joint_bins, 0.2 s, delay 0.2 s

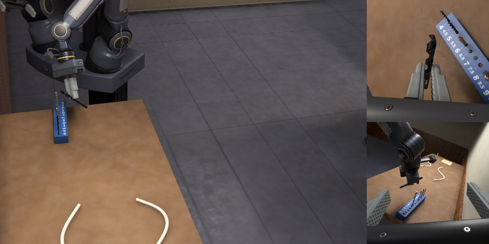R joints -14 -17 -11 141 85 50 29, 320 -50 310, 44 89 -7, 83 -38 40, 110. L joints -27 16 -20 119 115 -49 48, 450 288 130, 36 45 -82, 4 -88 -47, 9. Torso joints 488. Camera 1645 1285 1158, -73 -34 -59, -47 88 7

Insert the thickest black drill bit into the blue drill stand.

128 128 128 128 128 128 128 255 110 126 135 147 107 121 191 0 128
